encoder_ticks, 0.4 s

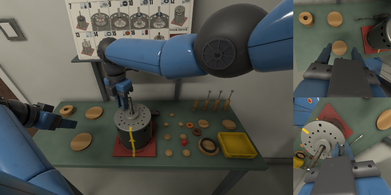R joints -46 55 28 0 -83 -97, 519 235 944, 0 0 -100, 61 79 0, 18. L joints 47 4 103 33 -94 -64, 454 445 936, 53 -22 -82, -39 -92 0, 66. Torso joints 754. Base. Camera 105 140 1314, 77 -1 -64, -5 -100 -5
1527,2677,2364,2048,1100,949,18,2588,2098,3221,2421,983,1319,66,754,0,0,2048

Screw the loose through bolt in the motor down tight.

1528,2668,2384,2050,1094,547,0,2588,2098,3221,2421,983,1319,66,754,0,0,2048
